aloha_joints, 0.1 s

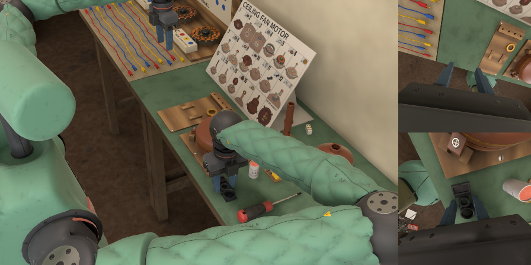R joints 110 30 -108 130 -82 73 9, 529 -2 18, 0 0 -100, 100 -5 0, 38. L joints 133 80 -114 118 105 -103 42, 587 504 198, 0 0 -100, 7 -100 0, 50. Torso joints 444. Camera 59 -757 963, 35 68 -65, 89 -46 -1
[2.320, 1.396, -1.987, 2.052, 1.831, -1.794, 0.728, 0.45, 1.922, 0.532, -1.890, 2.268, -1.431, 1.272, 0.152, 0.34, 0.444]

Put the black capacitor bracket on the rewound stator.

[2.320, 1.396, -1.988, 2.052, 1.831, -1.795, 0.728, 0.45, 1.920, 0.531, -1.891, 2.267, -1.432, 1.272, 0.153, 0.00, 0.444]
